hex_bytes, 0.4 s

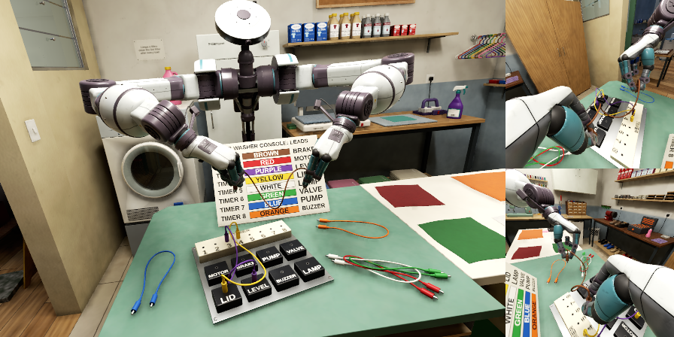R -72 307 720, 26 90 36, 80 0 -60, 0, tips 23 43 153, 26 69 155, 8 56 79. L 143 320 739, -39 91 12, 35 2 94, 0, tips 22 -45 153, 25 -72 155, 9 -55 78. Base. Camera 536, -2 35 94, 100 7 0

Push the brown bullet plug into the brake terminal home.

4145B88EB6D48E3A39FFF800800800800800800800800800A4C4B38F88E55EA4E6FFB800800800800800800800800800800800800
